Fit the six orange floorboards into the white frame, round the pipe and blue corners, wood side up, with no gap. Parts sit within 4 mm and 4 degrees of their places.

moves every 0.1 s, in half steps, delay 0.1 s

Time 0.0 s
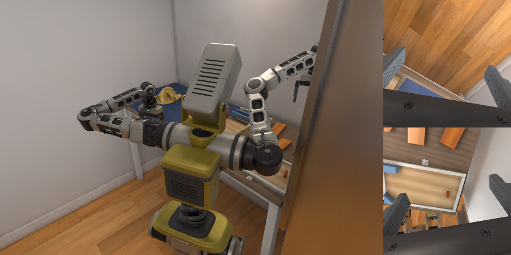C530 R624607487500600500591500459110e561585473 L444650515500600500409500542110e386613476

hold
R500496500 L500496500
R500484500e500484500 L500484500e500484500
R500468500e500468500 L500470500e500466500
R500456500e500458500 L500456500e500458500
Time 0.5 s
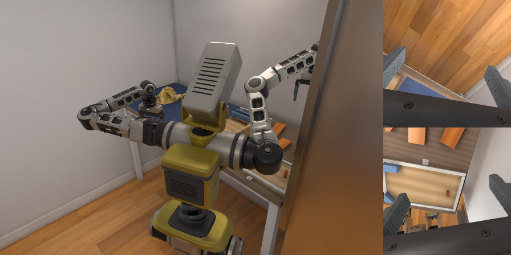C530 R624605487500600500591500459110e561583472 L444648515500600500409500542110e386612476

R500448500e502454497 L500446500e502460504
R500450500e502454497 L500450500e500462503
R500458500e500458500 L500460500e500460500
R500460500e500460500 L500460500e500458500
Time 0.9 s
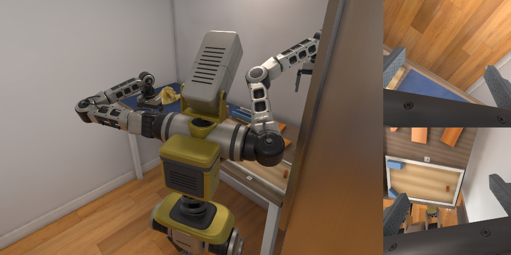C530 R624594487500600500591500459110e561574472 L444637515500600500409500542110e387603476

R500464500e499462502 L500462500e500460500
R500460500e500460500 L500460500e500460500
R500460500e500460500 L500460500e500458500
R500462500e500460500 L500462500e500460500
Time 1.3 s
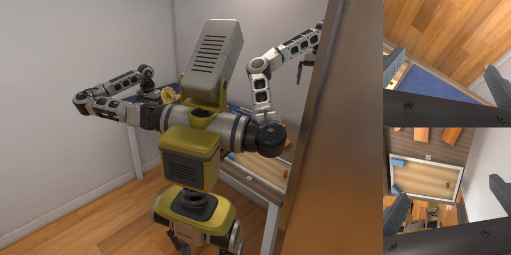C530 R624585487500600500591500459110e561565472 L444629515500600500409500542110e387594476

R500466500e499464502 L500466500e500460497
R500476500e495468504 L500476500e499460494
R500490500 L500490500
hold
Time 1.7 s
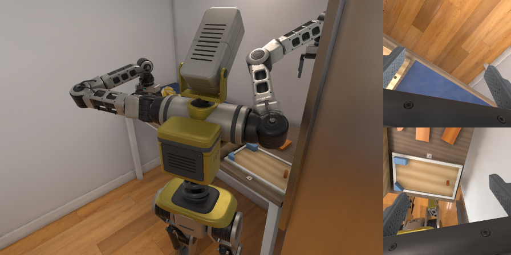C530 R624579487500600500591500459110e561557472 L444623515500600500409500542110e386585476

hold
hold
hold
B500500501
B499500506
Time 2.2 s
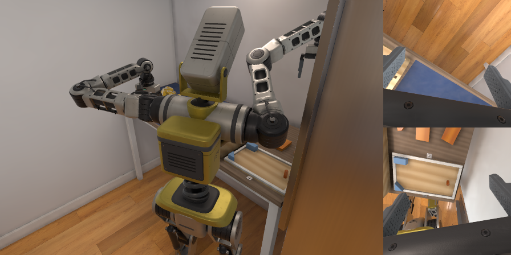C530 R624579487500600500591500459110e561557473 L444623515500600500409500542110e386585476

B496500515
B494500527
R497498500 L497498498 B492500537
B490499546
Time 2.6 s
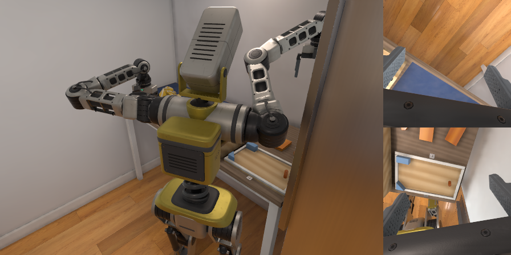C530 R620580491500600500593500463110e558557474 L440623511500600500407500538110e383585470

L498500499 B487499555
B486499563
R498498499 B485499569
B484499573
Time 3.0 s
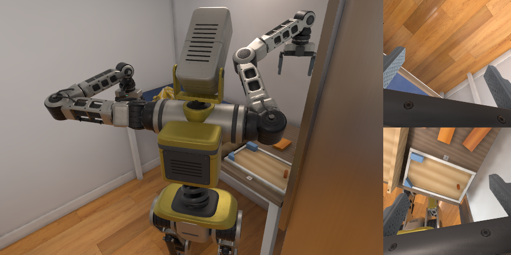C530 R605579504500600500598500478110e546557477 L424622495500600500403500522110e375585445

L500500500 B483499577
R500498500 B482499580
B482499581
R500500500 B482499579
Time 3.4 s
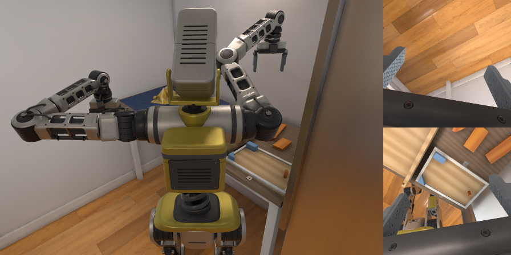C530 R580579519500600500600500501110e529557479 L406623468500600500400500500110e370585408

B483499577
B483499574
B484499570
B486499563
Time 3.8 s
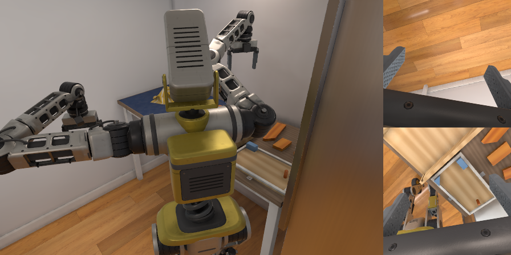C530 R552579527500600500597500524110e512557476 L394623437500600500403500476110e373585370

B488499555
B490499547
R503500500 B492500538
R503500500 B494500528
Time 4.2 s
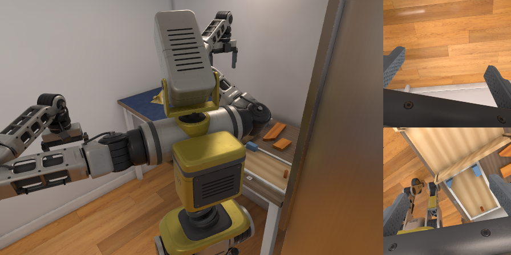C530 R531579529500600500591500541110e500557472 L391623413500600500408500460110e382585344

L500500503 B496500518
R502502501
B504500502
B511500502
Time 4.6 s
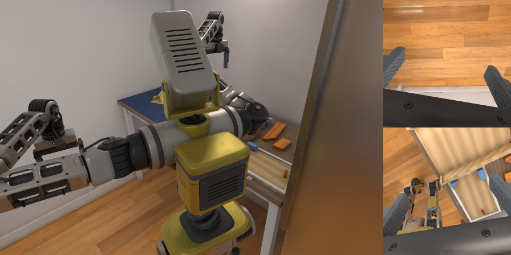C530 R524579528500600500589500546110e496557470 L391622405500600500411500455110e385585335

B519500505
B527500507
R499500502 B534500509
B541501511
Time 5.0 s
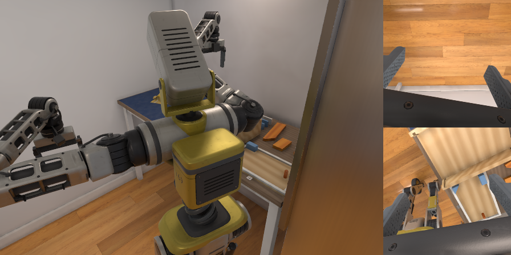C530 R519579535500600500588500547110e492557476 L387622410500600500411500454110e383585341

B548501513
B553501514
B558501515
B563501517
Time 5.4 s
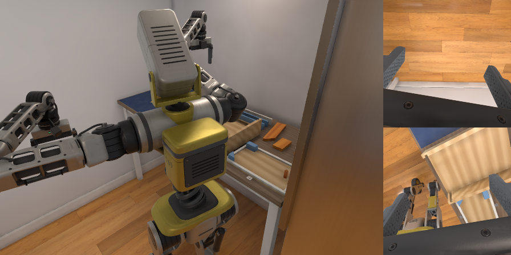C530 R504579553500600500586500550110e479557493 L377623424500600500413500450110e375585354

B566501518
B569501518
B571501518
B572501519
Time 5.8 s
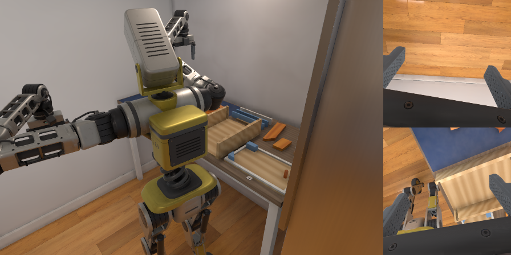C530 R482579578500600500584500555110e461557517 L362622442500600500416500446110e364585372

B571501519
L500500500 B570501519
B569501518
B567501518
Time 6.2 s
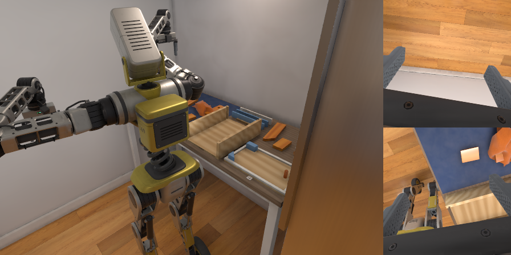C530 R457579604500600500580500559110e439557542 L345623461500600500419500441110e350585391

B563501517
B558501516
B553501514
B548501512
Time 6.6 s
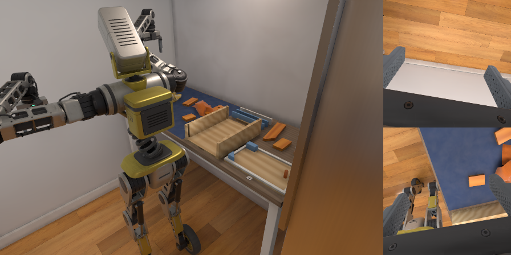C530 R433579626500600500577500563110e418557562 L328623477500600500422500437110e337585408

B542501511
B535500509
B528500507
B520500505
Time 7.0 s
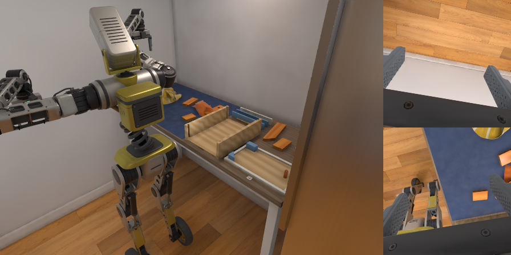C530 R416579639500600500575500566110e403557576 L316623488500600500424500435110e328585419

B512500504
B504500501
B500500497
B498500492
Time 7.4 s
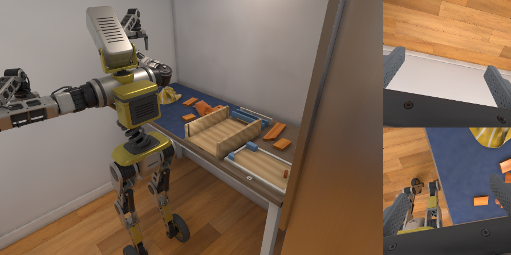C530 R411579644500600500574500567110e399557580 L313623491500600500425500434110e325585422

B497500486
B496500480
R503500500 B495500474
B493500469
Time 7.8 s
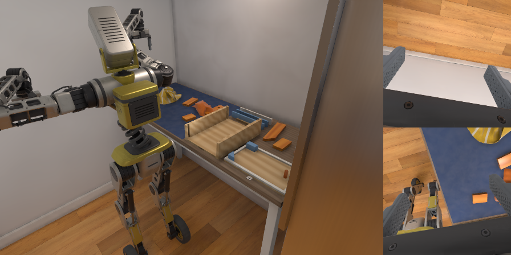C530 R417579643500600500577500564110e403557580 L313623494500600500423500437110e323585425

L500500503 B492500464
B491500459
B490501454
R502500501 B489501450
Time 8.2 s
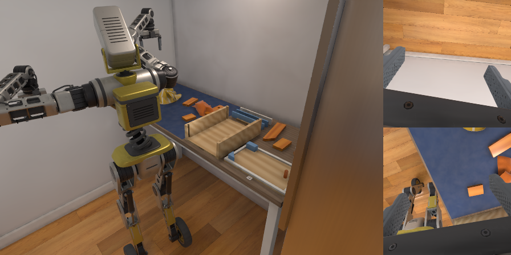C530 R434579640500600500583500555110e413557579 L315623504500600500416500445110e317585434

B488501445
B487500440
B486501436
B486501433
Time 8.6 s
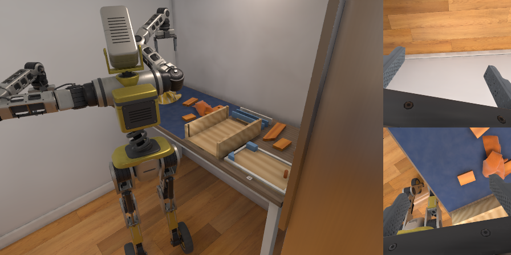C530 R460579633500600500591500541110e428556576 L319623518500600500408500460110e310585448

L500500500 B485501430
B484501426
B483501423
R501500498 B483501421
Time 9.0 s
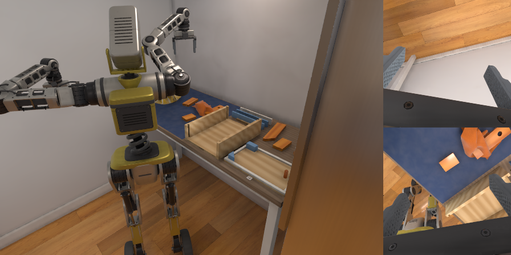C530 R490579618500600500598500521110e447556569 L328623535500600500402500480110e304585469

B482501419
B482502417
L500500500 B482502415
B481501414
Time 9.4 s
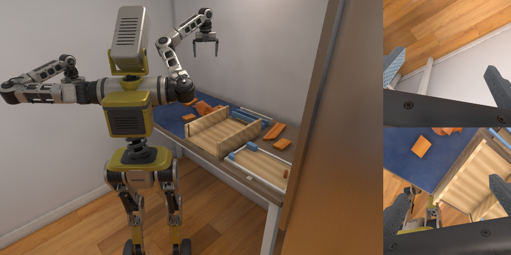C530 R520579592500600500600500497110e467556555 L343622551500600500400500504110e304585493

R500500500 B481501414
B481502414
B481502413
B481501413
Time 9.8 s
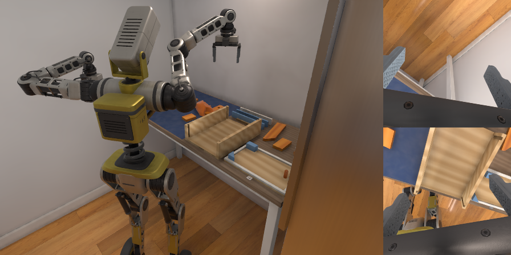C530 R544579558500600500596500471110e483556536 L362622564500600500404500530110e309585518

B482501415
B482502416
B482502417
B482501419
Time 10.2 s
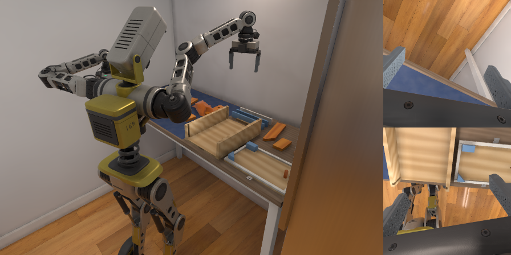C530 R558579519500600500585500448110e493556514 L384622571500600500415500553110e321585540

B483501422
B484501424
B484501427
B485501430
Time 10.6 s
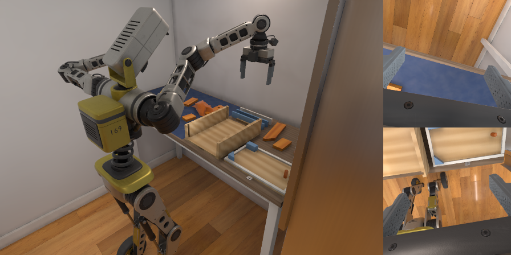C530 R562579481500600500570500429110e498556491 L405622573500600500430500572110e337585558

B486501434
B487501438
B487501442
R499500502 B488500446
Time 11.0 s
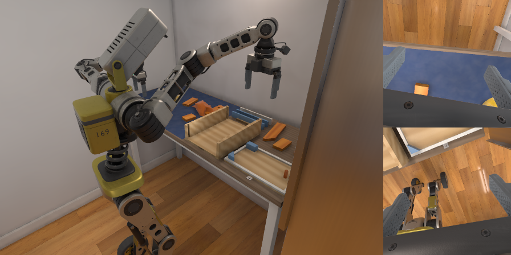C530 R558579450500600500555500416110e498556472 L423623570500600500446500584110e353585569

B489500450
B490500455
L499500502 B491501460
B493501466
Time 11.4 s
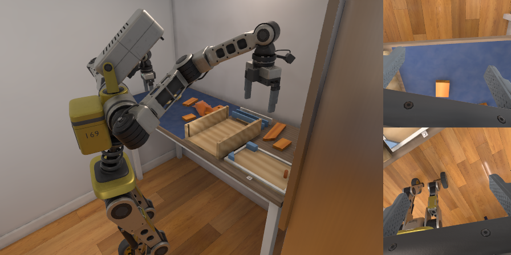C530 R551579426500600500541500409110e494557457 L436622566500600500459500591110e367585575

B494500471
R502500501 B495500476
R502500501 B496500482
R500500503 L497500500 B497500488
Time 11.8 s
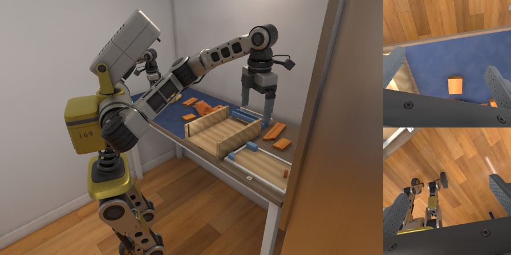C530 R546579413500600500533500406110e492557449 L443622563500600500468500595110e375585578

B498500493
hold
hold
hold
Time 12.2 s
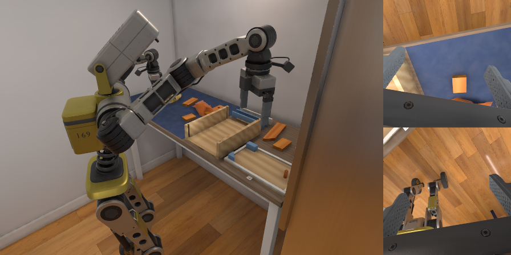C530 R544579410500600500531500405110e491557447 L445622562500600500470500595110e377585579

L507508508500498500474
L515518516500496500500
L532534531500492500500
L547550544500490500500
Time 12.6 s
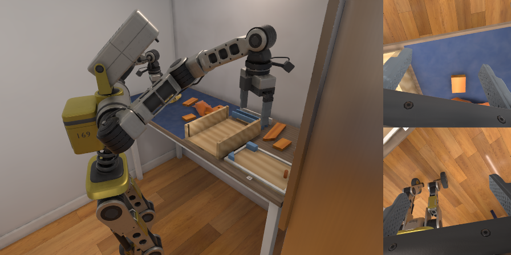C530 R544579410500600500531500405110e491557447 L446624563500600500469500595084e377585579

L560566557500486500500
L569576568500484500500
L576580573501482498500
L576580573501482498500
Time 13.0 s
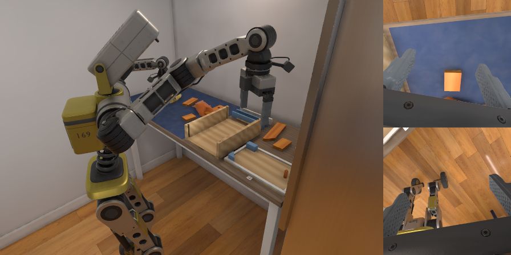C530 R544579410500600500531500405110e491557447 L458637575500600499460501591084e387589583

L574580572501482498500
L571578569503484500500
L564568562503486500500
L552560551501488498500
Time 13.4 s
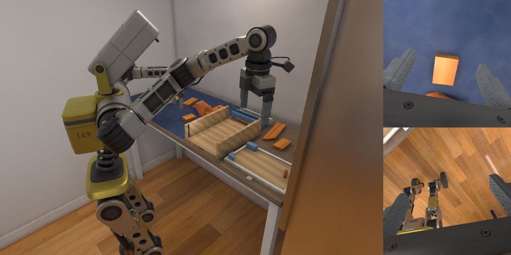C530 R544579410500600500531500405110e491557447 L474654590500600499448500585084e402598585

L537558534501492498500
L520556520501494498500
L508542509
L502526504
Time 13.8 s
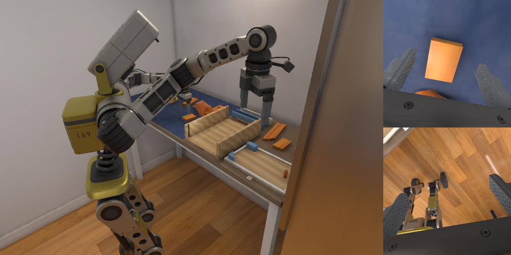C530 R544579410500600500531500405110e491557447 L482667598500600499442500582084e412605583

L500512500
L501504498
hold
hold
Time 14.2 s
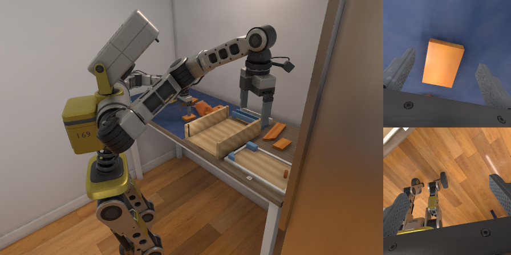C530 R544579410500600500531500405110e491557447 L482671599500600500442500581084e412606583

hold
L500510500
L503522500
L503534500502502501500
L503536500
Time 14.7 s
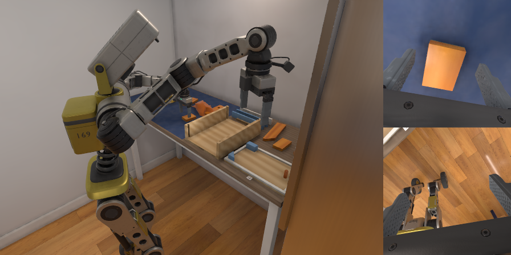C530 R544579410500600500531500405110e491557447 L483674599500600500442500582084e413607583

L502530497
L501522498
L500512500
hold
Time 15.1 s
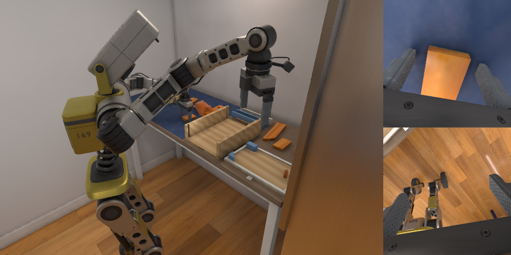C530 R544579410500600500531500405110e491557447 L483680598500600500443499582084e414609582

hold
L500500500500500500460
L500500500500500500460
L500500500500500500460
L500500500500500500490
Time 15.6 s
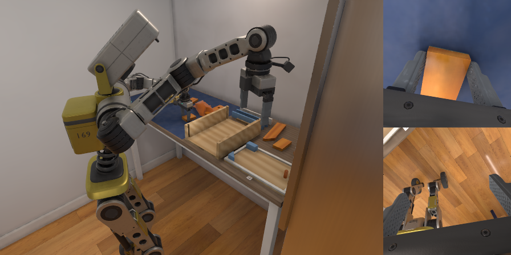C530 R544579410500600500531500405110e491557447 L483680598500600501443499582055e414609582

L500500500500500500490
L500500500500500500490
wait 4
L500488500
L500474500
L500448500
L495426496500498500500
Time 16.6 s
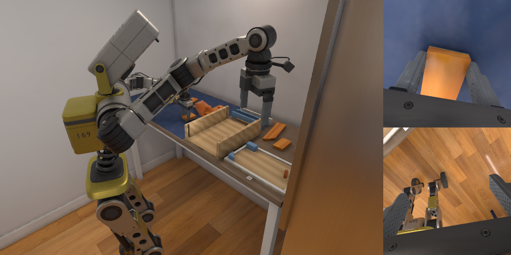C530 R544579410500600500531500405110e491557447 L483678598500600501443499582055e414609582

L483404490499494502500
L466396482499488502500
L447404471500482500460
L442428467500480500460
